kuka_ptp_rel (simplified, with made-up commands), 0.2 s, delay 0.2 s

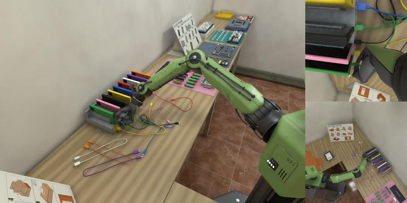R joints -41 116 79 25 -68, 593 -513 91, 96 23 -16, -17 5 -98, 0, tips 17 37 106, 19 57 107, 7 45 63, -10 43 56. Torso joints 537. Base. Camera 611 223 789, -22 -75 -63, -95 30 -2

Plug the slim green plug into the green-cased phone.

PTP_REL {A1 -0.70, A2 0.92, A3 -0.81, A4 0.49, A5 1.83}
